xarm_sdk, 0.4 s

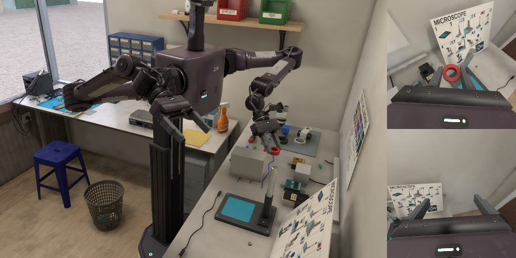R 399 -442 527, 90 -7 -42, 2 -98 19, 110. L 449 28 282, 69 -32 -65, -42 -91 0, 42. Base. Camera 835 -1000 904, -55 70 -46, 78 63 3
right.set_servo_cartesian([398.8, -442.0, 527.0, 155.4, -62.2, 23.2])
right.set_gripper_position(850)
left.set_servo_cartesian([448.6, 28.4, 282.4, -179.9, -49.1, -25.1])
left.set_gripper_position(328)
base.move(0.0, 0.0, 0.0)

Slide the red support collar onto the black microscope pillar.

right.set_servo_cartesian([399.0, -442.0, 526.8, 155.3, -62.2, 23.4])
left.set_servo_cartesian([450.1, -32.2, 296.6, -180.2, -49.8, -34.1])
left.set_gripper_position(252)
